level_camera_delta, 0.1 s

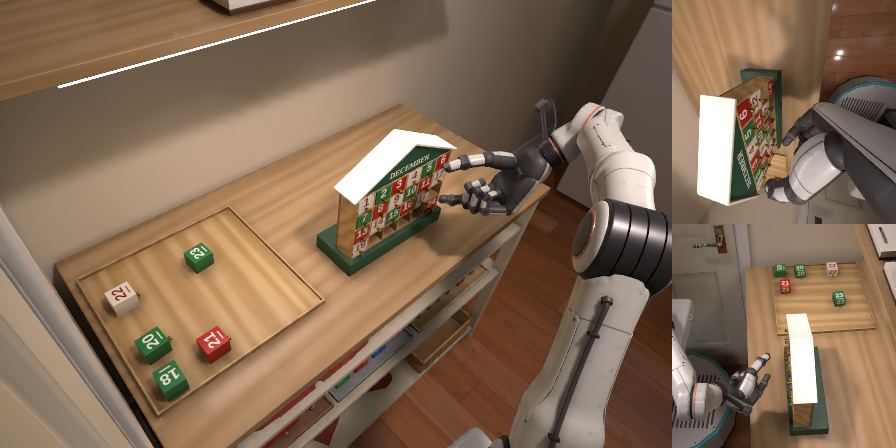R 283 618 757, -99 11 -7, 10 99 5, 46, tips 21 19 177, 21 112 178, 9 61 105, -14 57 94, -30 56 84. Base. Camera 852, 4 71 71, 100 -6 0

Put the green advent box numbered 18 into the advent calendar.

R462506443517472504488t500509500i500493500m500500500r500500499l500500500 B500500500
